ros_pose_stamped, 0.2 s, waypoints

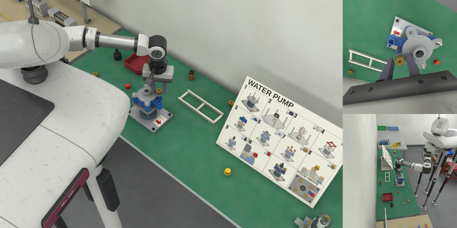R 648 -21 144, 0 1 -100, -36 93 1, 32. Base. Camera -206 -543 1250, 55 30 -78, 47 -88 -1
pose: {position: {x: 0.6478, y: -0.0213, z: 0.1440}, orientation: {x: 0.181, y: -0.983, z: -0.004, w: 0.001}}
gripper: {position: 0.0320}
base: {forward: 0.0000, left: 0.0000, turn_left: 0.000}

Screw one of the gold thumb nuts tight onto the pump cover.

pose: {position: {x: 0.6479, y: -0.0217, z: 0.1439}, orientation: {x: 0.422, y: -0.907, z: -0.004, w: 0.000}}
base: {forward: -0.0001, left: 0.0000, turn_left: 0.000}
